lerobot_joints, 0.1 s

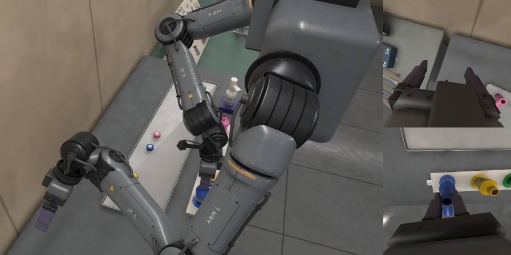R joints 66 -3 -124 113 -68 -34 18, 157 1 127, 0 0 -100, 14 -99 0, 28. L joints 12 29 -34 106 32 -95 8, 502 298 221, 33 35 -88, 16 -94 -31, 94. Torso joints 652. Base. Camera 100 701 1010, 12 -72 -68, -96 -25 9
{"right_j1.pos": 66.4, "right_j2.pos": -3.1, "right_j3.pos": -124.0, "right_j4.pos": 112.7, "right_j5.pos": -68.4, "right_j6.pos": -34.2, "right_j7.pos": 18.2, "right_grip.pos": 29, "left_j1.pos": 11.8, "left_j2.pos": 29.4, "left_j3.pos": -34.2, "left_j4.pos": 105.9, "left_j5.pos": 32.2, "left_j6.pos": -94.8, "left_j7.pos": 8.4, "left_grip.pos": 100, "t1.pos": 651.6, "forward.pos": 0.0, "left.pos": 0.0, "turn_left.pos": 0.0}

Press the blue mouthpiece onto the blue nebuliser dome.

{"right_j1.pos": 65.5, "right_j2.pos": -3.0, "right_j3.pos": -124.8, "right_j4.pos": 111.3, "right_j5.pos": -67.1, "right_j6.pos": -34.9, "right_j7.pos": 16.6, "right_grip.pos": 0, "left_j1.pos": 11.8, "left_j2.pos": 29.5, "left_j3.pos": -34.2, "left_j4.pos": 106.0, "left_j5.pos": 32.3, "left_j6.pos": -94.9, "left_j7.pos": 8.4, "left_grip.pos": 100, "t1.pos": 650.9, "forward.pos": -0.1, "left.pos": 0.1, "turn_left.pos": 0.0}
